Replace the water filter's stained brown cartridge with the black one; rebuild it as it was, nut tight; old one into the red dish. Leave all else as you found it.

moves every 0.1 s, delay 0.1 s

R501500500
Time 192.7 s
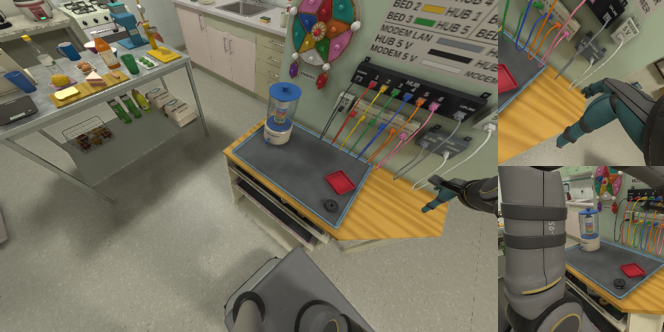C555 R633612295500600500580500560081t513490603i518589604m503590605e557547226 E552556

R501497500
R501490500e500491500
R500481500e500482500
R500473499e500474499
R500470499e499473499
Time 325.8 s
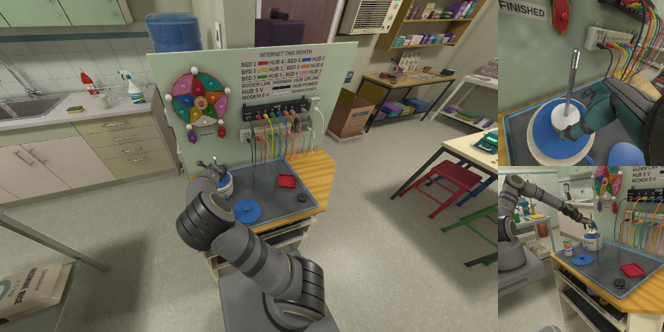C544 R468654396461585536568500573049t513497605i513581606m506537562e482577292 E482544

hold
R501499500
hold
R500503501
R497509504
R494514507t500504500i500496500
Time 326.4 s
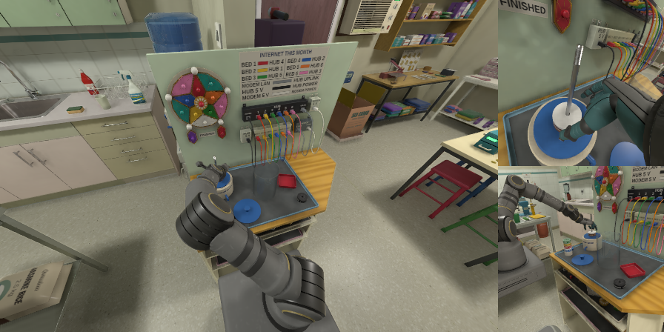C544 R467655397461585536568500573049t513497605i513581606m506537562e482578292 E482544

R494516508
R495513506t500504500
Rt500503500i500497500
Rt500503500i500497500
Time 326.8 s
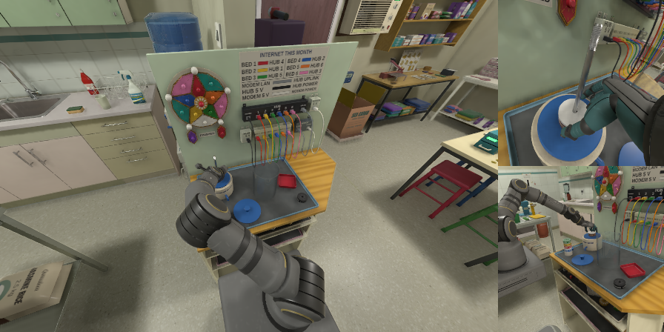C544 R465660399461585536568500573042t513502605i513577606m506537562e480582295 E482544

Rt500503500i500497500
Rt500503500i500497500
Rt500503500i500497500
Rt500503500i500497500
Ri500497500
Rt500499500i500499500
Rt500504500i500495500m500500499
Rt500507500i500493500m500500497
hold
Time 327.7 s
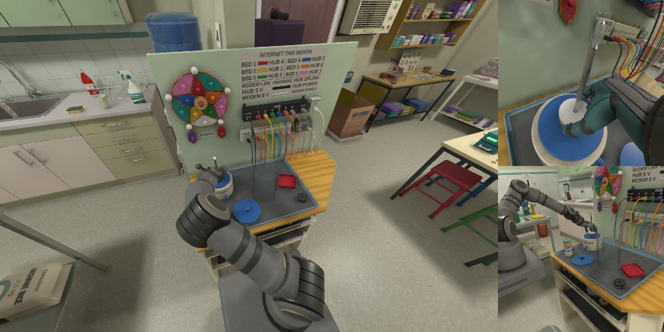C544 R465660399461585536568500573035t513506605i513571606m506537561e480582295 E482544

Rt501508500i501493500m500500497
Rm500500497
R501496501t500508500
R501487501i500492499m500500497
R501477501
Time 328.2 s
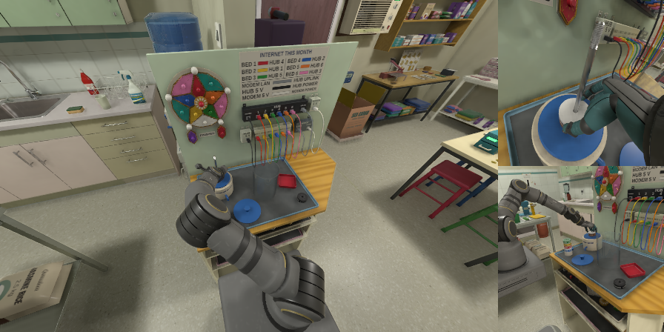C544 R465660399461585536568500573035t513507605i513571606m506537557e480582295 E482544

R500470500
R501469500m500500498
R500469500
R501469500
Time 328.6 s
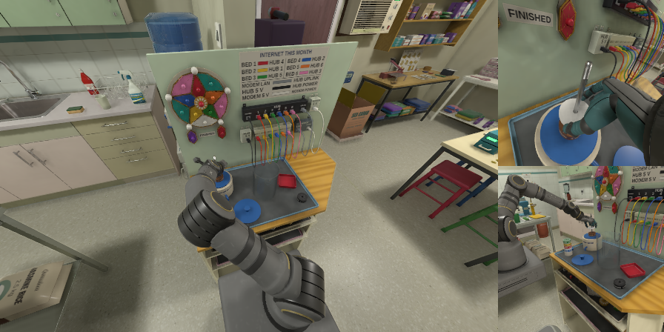C544 R465649399461585536568500573034t513507605i513570605m506537554e484576293 E482544

R501468500i501493500m500501498
R501468500
R501468500
R501468501
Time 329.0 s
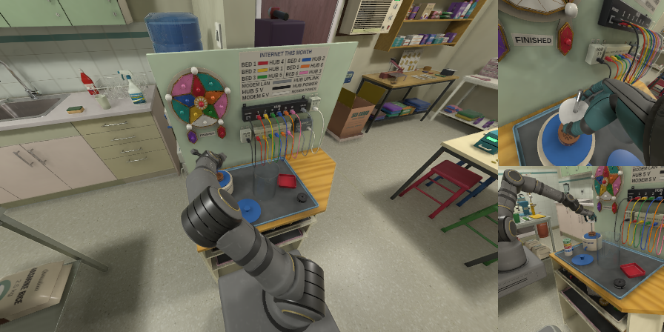C544 R465638399461585536568500573035t513507605i513571605m506538552e487571291 E482544

R501468501
R500468501
R500469500
R501471498
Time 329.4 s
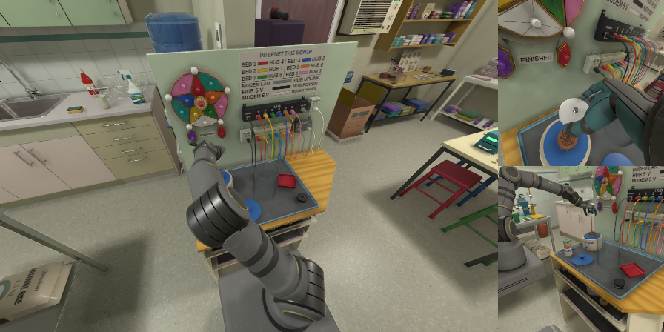C544 R465628399461585536568500573035t512507605i513571605m506538552e490568290 E482544

R502474493
R503482483500501500500
R504494469500502500500
R504508456500504500500
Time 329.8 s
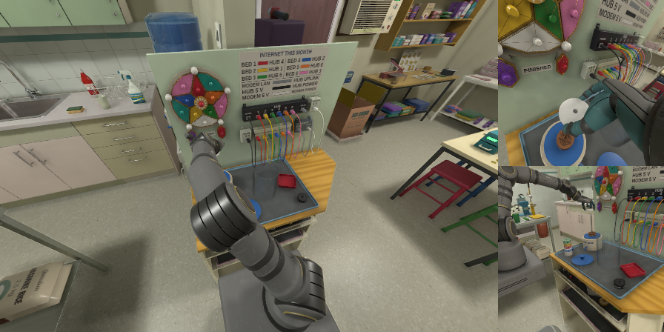C544 R466620394461585536569500573035t512507605i513571605m506538552e493564284 E482544

R505520448500505500500
R505528446500505500500
R506534447500505500500e498501460
R506537449500506500500
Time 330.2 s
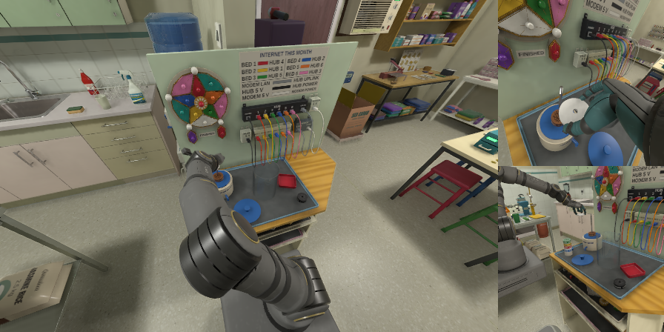C544 R467627378463585538572500569035t512507605i513571605m506538552e494562273 E482544

R506540451499506500500
R505542454499506500500
R505545456499505500500
R504547462500504499500
